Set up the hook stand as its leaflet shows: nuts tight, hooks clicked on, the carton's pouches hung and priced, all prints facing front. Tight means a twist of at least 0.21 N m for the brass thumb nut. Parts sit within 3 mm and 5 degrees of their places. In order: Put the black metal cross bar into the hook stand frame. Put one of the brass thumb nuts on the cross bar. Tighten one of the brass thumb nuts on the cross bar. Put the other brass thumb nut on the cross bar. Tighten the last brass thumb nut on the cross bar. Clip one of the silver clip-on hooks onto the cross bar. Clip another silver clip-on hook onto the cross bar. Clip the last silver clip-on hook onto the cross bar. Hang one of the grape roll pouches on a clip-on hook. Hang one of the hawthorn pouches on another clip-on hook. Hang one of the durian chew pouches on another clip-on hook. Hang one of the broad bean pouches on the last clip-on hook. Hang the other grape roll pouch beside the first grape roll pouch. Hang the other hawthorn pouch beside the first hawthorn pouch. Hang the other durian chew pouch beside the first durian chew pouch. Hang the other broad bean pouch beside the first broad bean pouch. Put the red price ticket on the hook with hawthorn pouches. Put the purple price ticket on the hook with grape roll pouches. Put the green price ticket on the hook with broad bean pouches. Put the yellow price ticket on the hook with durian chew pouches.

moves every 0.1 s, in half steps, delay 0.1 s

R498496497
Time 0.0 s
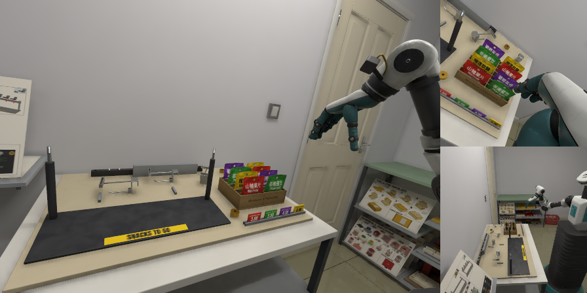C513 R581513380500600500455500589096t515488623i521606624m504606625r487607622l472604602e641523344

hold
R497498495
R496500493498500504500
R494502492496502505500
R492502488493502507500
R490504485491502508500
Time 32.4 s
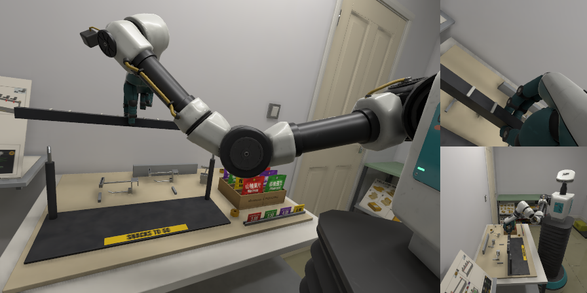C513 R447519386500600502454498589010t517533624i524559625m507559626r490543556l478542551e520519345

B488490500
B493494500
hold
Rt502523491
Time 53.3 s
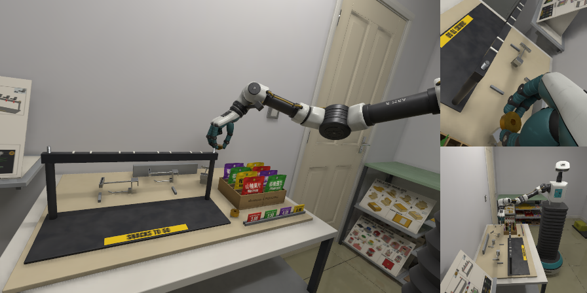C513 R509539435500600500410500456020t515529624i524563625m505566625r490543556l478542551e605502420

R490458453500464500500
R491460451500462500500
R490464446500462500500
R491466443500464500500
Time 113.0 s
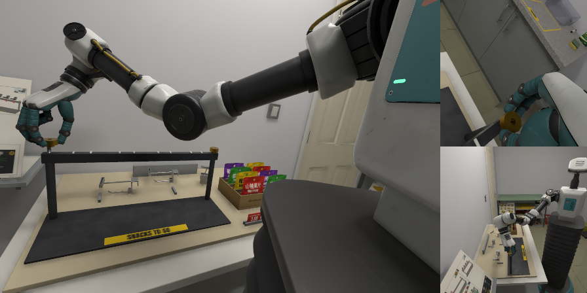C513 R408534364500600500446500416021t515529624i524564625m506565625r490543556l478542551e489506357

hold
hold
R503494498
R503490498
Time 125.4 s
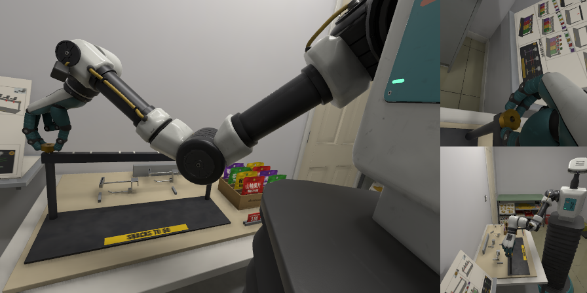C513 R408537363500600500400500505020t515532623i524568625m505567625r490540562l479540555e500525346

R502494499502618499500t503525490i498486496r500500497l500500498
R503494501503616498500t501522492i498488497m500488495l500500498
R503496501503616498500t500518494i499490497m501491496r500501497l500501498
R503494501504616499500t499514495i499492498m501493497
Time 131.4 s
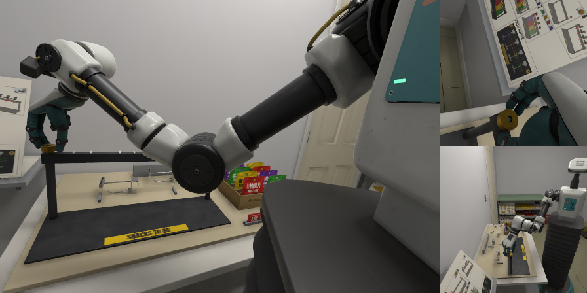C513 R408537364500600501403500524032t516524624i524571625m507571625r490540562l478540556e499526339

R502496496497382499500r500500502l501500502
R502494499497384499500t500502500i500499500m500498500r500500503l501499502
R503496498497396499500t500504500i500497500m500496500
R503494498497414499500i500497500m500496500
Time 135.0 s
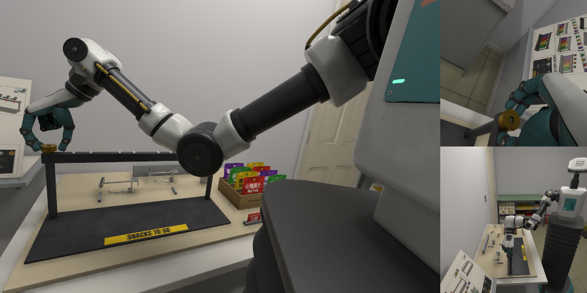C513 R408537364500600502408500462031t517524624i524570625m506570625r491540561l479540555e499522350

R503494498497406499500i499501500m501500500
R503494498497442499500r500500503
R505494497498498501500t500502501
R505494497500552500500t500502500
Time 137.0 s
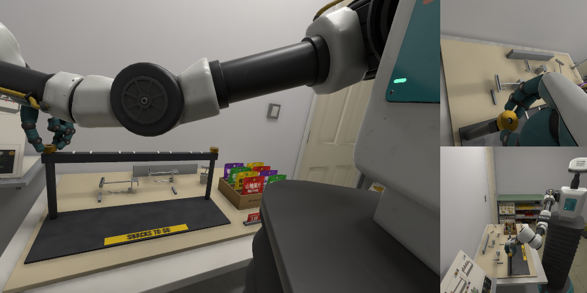C513 R408537363500600499531500595024t514528624i524568625m506566625r490540559l479539553e480500325

Ri500503500m500503500
Rt502502499i500499500
Rt502503499
R502496496500494500500t502504499i500498500
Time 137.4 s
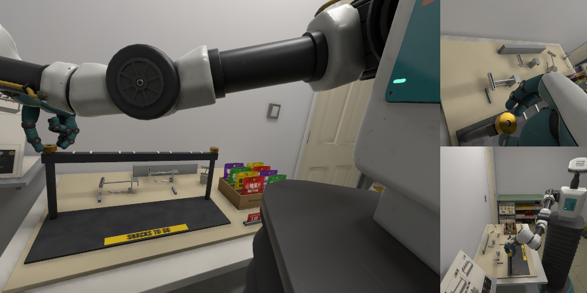C513 R408537364500600500537500593031t514524624i525570625m506570625r491540559l478539553e478495326

R502496496500474500500t503504499
R503498498500452500500
R504498499500430500500t502504500
R504496499500414500500
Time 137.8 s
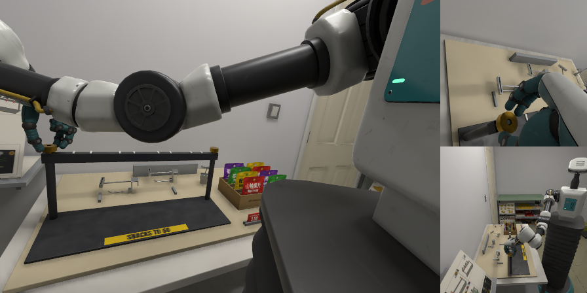C513 R408537364501600500515500599029t516526623i524569625m506570625r491540559l478539553e481502325

R504496499500404500500
R503496498501394502500
R503496498501388502500t499503499
R502496499501384502500t499503499
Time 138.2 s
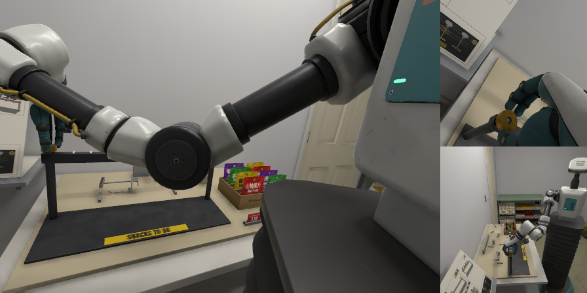C513 R409537363501600500447500585027t517527624i524569625m506570625r491540559l479539553e492519326

R502496499500384500500t499500500
R501496497500382500500t499499500
R501496497498382501500
R499496496498382501500t499499500i500498500
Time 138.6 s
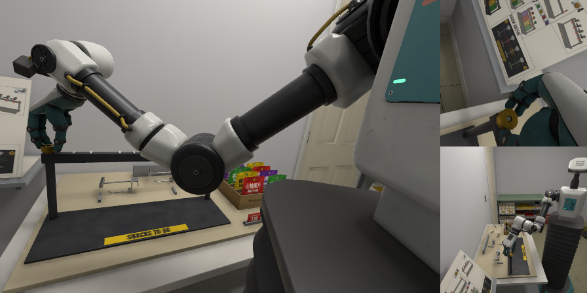C513 R409537364501600502402500520027t516528623i525570625m506570625r491540559l479539553e499526338

R502496496497380499500
R502496496497382499500t500499500
R503494498497392499500t500502501i499496501m500496501r499501507l500500506
R502494496496408501500i499501501
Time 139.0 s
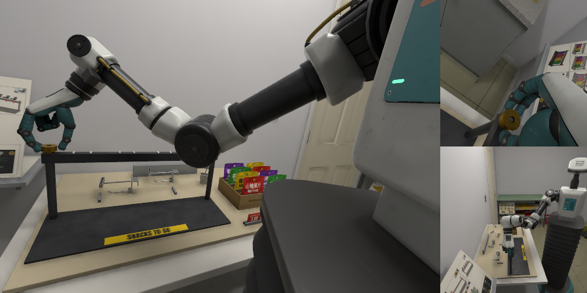C513 R408537364500600502419501442027t515527623i525569625m506570625r491540560l479539554e497519354

R502494496496448501500i499501500m500501500
R505494497497504499500t500501500i499496499m500498499r500500501
R506494498500558500500t500510497i499491498m500494498r500500498l501500499
R505496497500594500500t501517495i499488498m500490497r500500497l501500497
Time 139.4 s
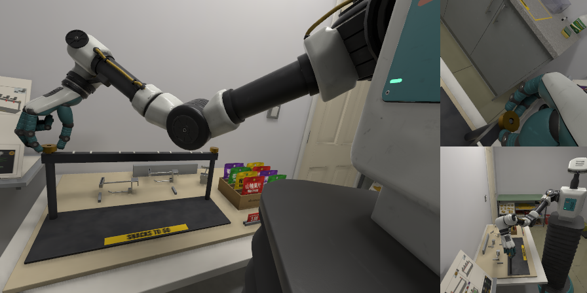C513 R408537364499600500433500426025t515529624i524568626m506569626r490540566l478539559e492511357

R503496498500612500500t502518494i499488497m500488496r500500497
R502496499500616500500t503519493i498487496m500487495r500500497l501500497
R502496499500618500500t503520493m500487495r500500497
R503496501500618500500t503522492i497486496m500487495r500500497l501501498
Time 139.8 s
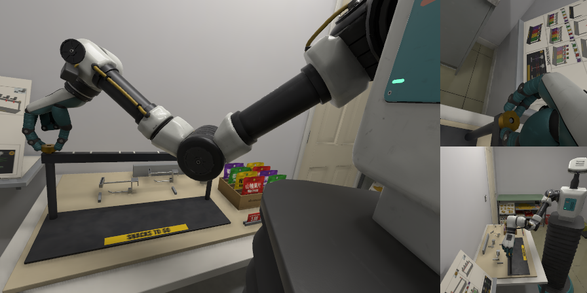C513 R408537363500600500402500483021t515531624i525566626m506568625r490540562l479539556e500524349

R503496501502618499500r500501497l500500498
R503496501502618499500t502519493i497487496m500489496l500500498
R503496501502618499500t500513496i498490497m500492497r500501497l500500498
R504496502502620499500t499512496i498491497m500493497l500501498
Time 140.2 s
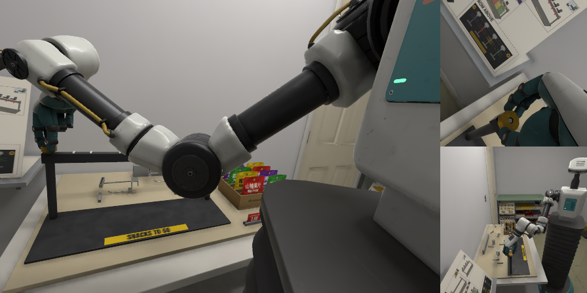C513 R408537363500600499420500560021t517531624i524566626m506567625r490541559l479539553e497525332

R506496501503612498500t499513495r500501498
R506496501503604498500t499517494i498490497m500493497l500501499
R506494501502598499500t499515496i498492498m500494498
R508494502500584500500t500506499i499497500m500498500
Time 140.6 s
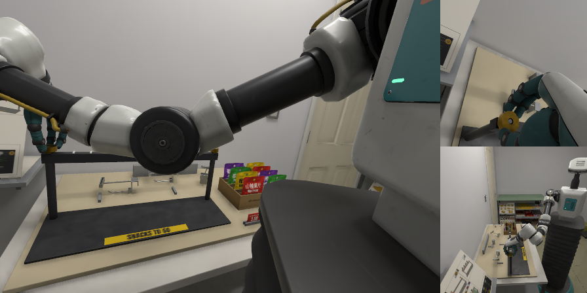C513 R408537363500600500494500600021t517529624i524565625m506566625r490542557l478541551e487513325

R508494502500570500500t500499500i500501500m500501500r500499501l500499501
R508494502499530498500t500498500i500503500m500503500
R506496501499482498500t500498500i500504500m500505500
R504498499500442500500i500504500m500503500
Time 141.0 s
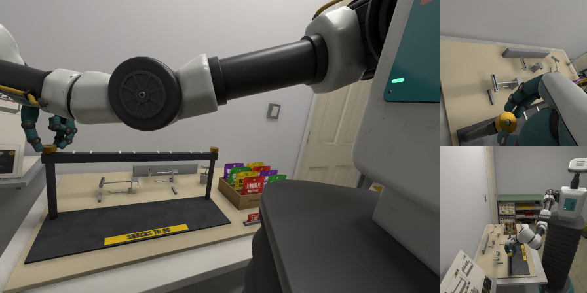C513 R408537364501600500529500596027t517525624i524567625m506568625r490541557l478540552e479498325

R503498498500420500500
R502498496500408500500t500501499
R502496499500398500500
R502498499500388500500
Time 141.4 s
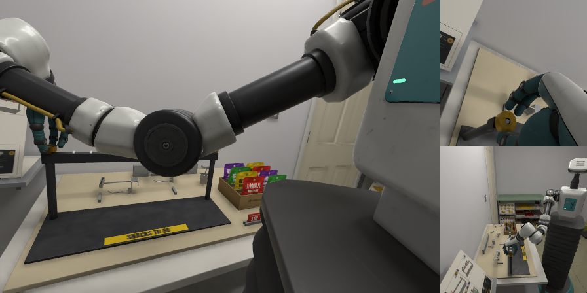C513 R408537364501600500482500598031t517525624i524570625m506570625r490541557l478540552e488514325

R503496498500384500500t499499500r500500502l501500502
R503496498501382502500t498498501r500499504l501498503
R501496497501384502500m500501501l501499504
R501496497500382500500r500498503
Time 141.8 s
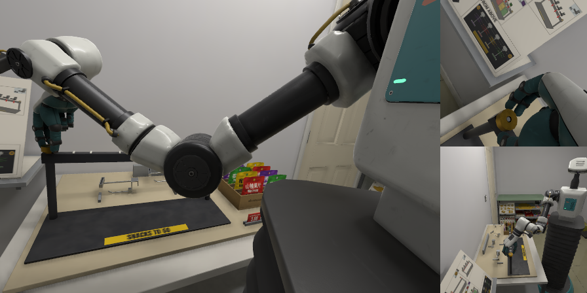C513 R409537364500600501412500547032t516524624i524571625m506570625r490540560l479539555e497525332

R501496497497382499500r500500502l500500502
R503496498497382499500i499500500r500500502l500500502
R503496498497382499500r500500502
R503496498497386499500r500500502l500500502
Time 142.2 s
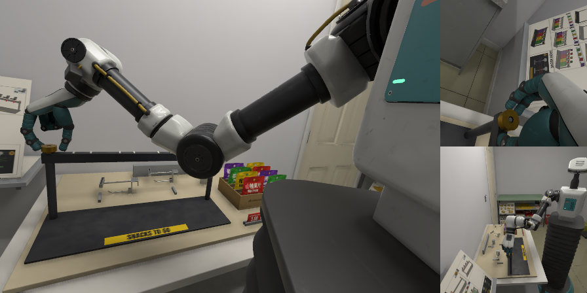C513 R408537364500600502403501477033t516523625i524571625m506571626r490539563l479538557e499523349

R502494496497402499500
R502494496497424499500r500501501
R502494496498456501500r500501501l500501501
hold
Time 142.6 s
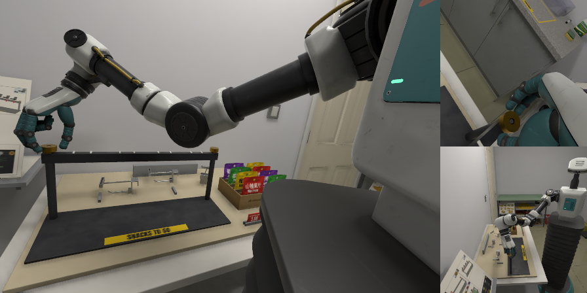C513 R408537364500600501443500418033t516523625i523571625m506571626r490540565l479539559e491510356

hold
hold
R503498498t499499500
Rt499506500i500495500m500494500
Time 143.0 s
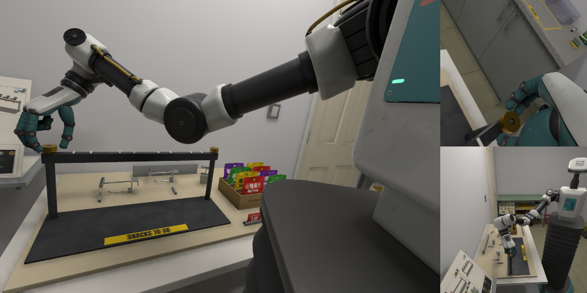C513 R408537364499600500446500416033t516523625i523571625m506571626r490540566l478539560e490508357

R502500496
Ri500495500m500497500
Rt500505500i500495500m500500499
R504496499500502500500t500501500i500499500m500498499
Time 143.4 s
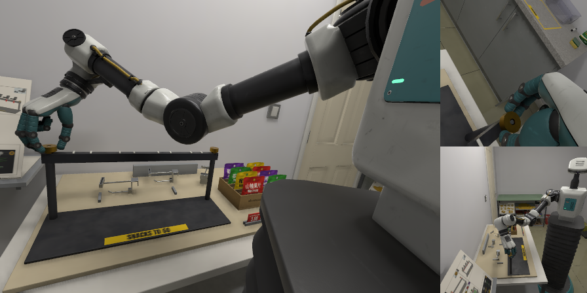C513 R408537363499600500446500416025t515527625i523566625m506568626r490540566l478539560e490508356

R504496499500512500500t501513496i499494498m500491497r500500499l501500499
R502498499500526500500t502522492i499489496m499486495r500500497l501500497
R502496499500542500500t502523492i499488496m499486495
R502496499500552500500t503525490i498488496m499485494r500500497l501500497
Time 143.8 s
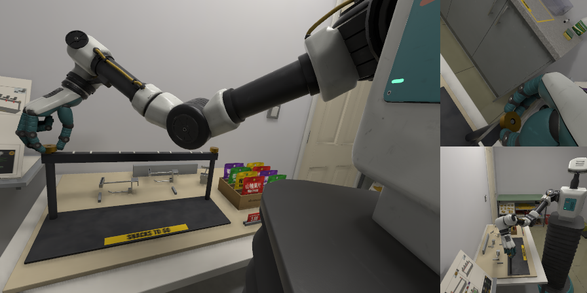C513 R408537363499600500439500421021t515530624i524565625m507567626r490540565l479539559e492510357

R502496499500556500500t503528489i497486495m499483493r500500497l500500498
R502496499500556500500t504530487i497485495m499482492l500500498
R503496501500556500500r499500497l500500498
R501496502502558499500l500501498
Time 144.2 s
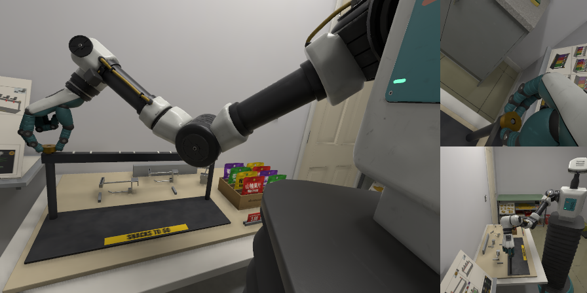C513 R408537363500600500414500449020t515531624i523565625m506567625r491540561l479539555e498519355

R501496502503554501500i498484494r500501497l500501498
R503496501503548501500
R504496502502542499500t502529487r500501498l500501498
R504494502502538499500
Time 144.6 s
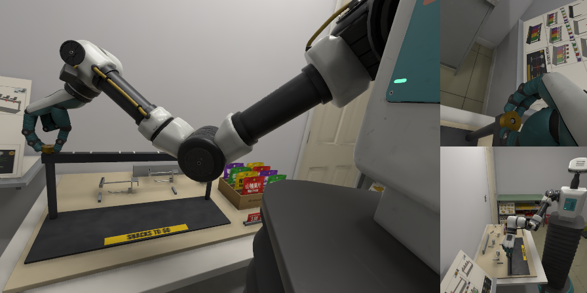C513 R408537363499600500401499487019t516532624i524565625m506567625r490541558l479541553e500524349

R504494502502534499500
R504496502502532499500t501529488r500502499l500501499
R504494502502530499500
R504494502502528499500
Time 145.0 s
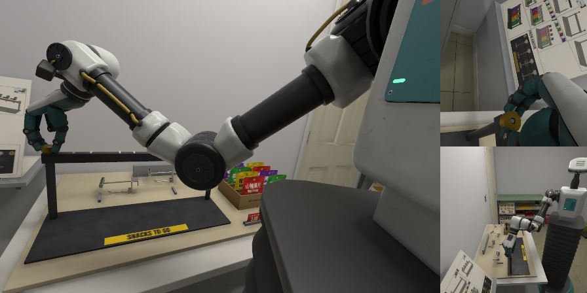C513 R408537363500600500401500511019t516531624i524565625m506567625r490542556l478542551e500526343

R505496504502528499500
R505496504502528499500
R505496504502528499500
R505494504502530499500
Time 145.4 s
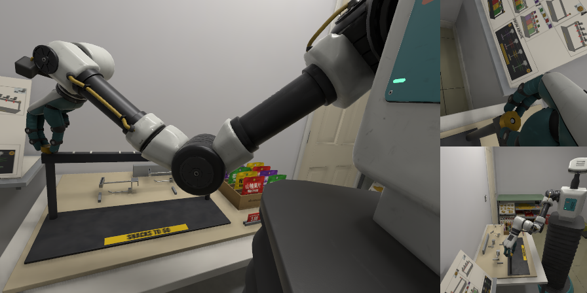C513 R408537363500600500405500530019t516531624i524565625m506567625r490543556l478542551e500526339

R505494504502530499500
R505496504502528499500
R505494504502528499500
R505494504502528499500
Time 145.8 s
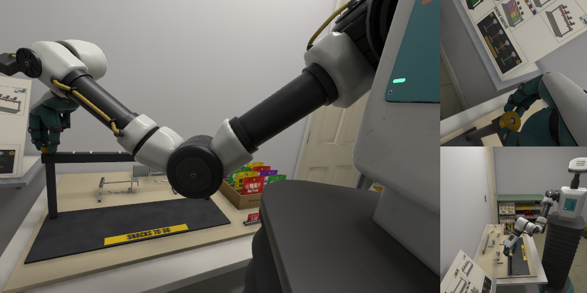C513 R408537363499600500411500546019t516531624i524565625m506566625r490543556l478542551e499526334

R506494506502530499500
R508494504502530499500t500530487i497484494m500483493
R508494504503528498500
R508496504503528498500
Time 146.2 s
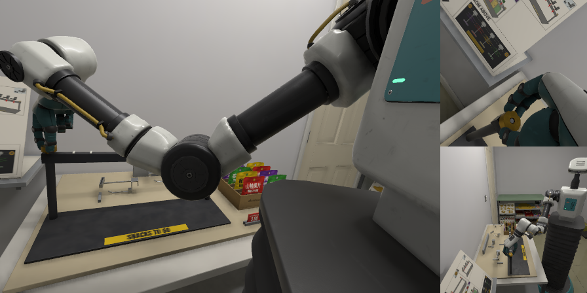C513 R408537363499600500424500565020t516531624i524565625m506566625r490543556l478542551e497525331

R508494504501530497500
R508494504501530497500
R508496504502530499500
R508494504502526499500
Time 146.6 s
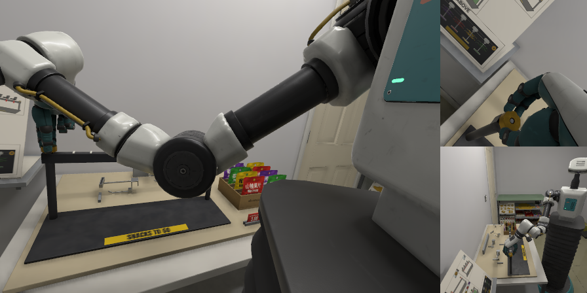C513 R408537363500600500438500579020t516531624i524564625m507566625r490543556l478542551e495523328

R508494504501518497500
hold
R508494504502502499500
hold
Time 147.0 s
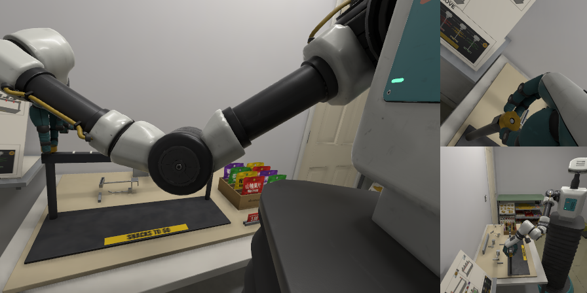C513 R408537363500600500447500585020t516531624i524564625m507566625r490543556l478542551e493521327

hold
R508494504502512499500
R508494504501522497500t499530487
R508494504501528497500
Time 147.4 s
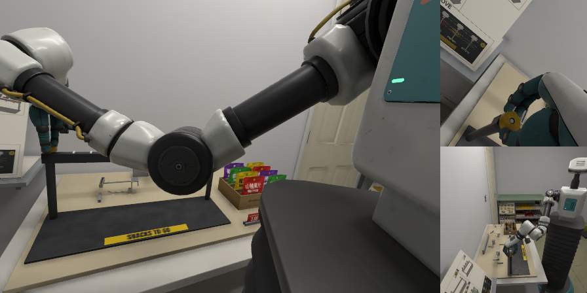C513 R408537363499600500451500587020t516531624i524564625m507566625r490543556l478542551e493521326

R509494503501530497500
R511494505502530499500
R511494505502530499500
R511494505502530499500
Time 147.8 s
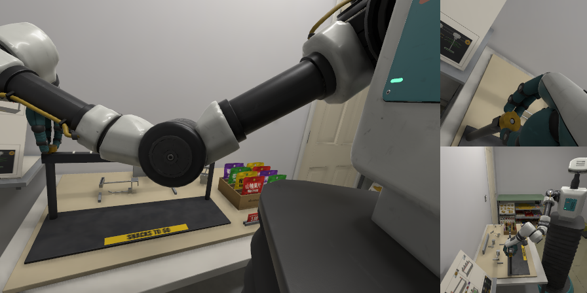C513 R407537363500600500469500595020t515530624i524564625m507566625r490543556l478542551e490517325

R511494505501528497500
R511494505501530497500
R512494504501530497500
R512494504501530497500
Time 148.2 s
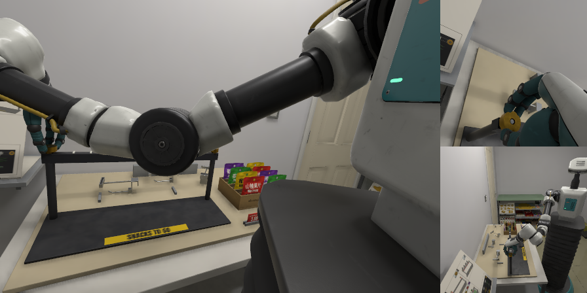C513 R407537363500600500488500599020t514530624i524563625m507566625r490543556l478542551e487513324

R512494504501528497500
R514494503501518497500
hold
R514494503t504531487i497486495
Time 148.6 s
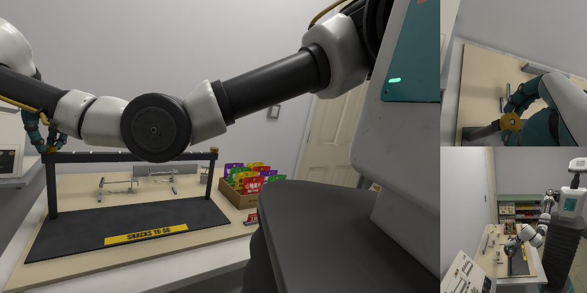C513 R407537363500600500503500600019t513530624i524563624m507566625r490543556l478542551e485509324

hold
hold
R514494503501514497500
R513494501501524497500
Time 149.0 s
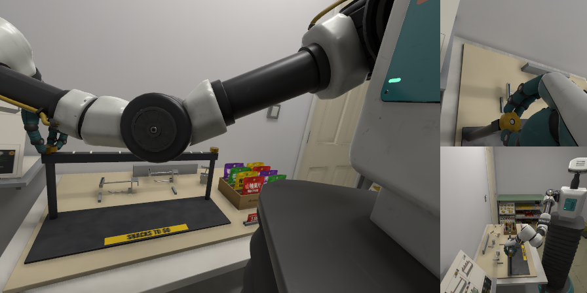C513 R407537363500600500503500600020t514530624i524563624m507566625r490543556l478542551e485509324

R513494501501530497500
R513494501501530497500
R513494501501530497500
R513494501499530498500
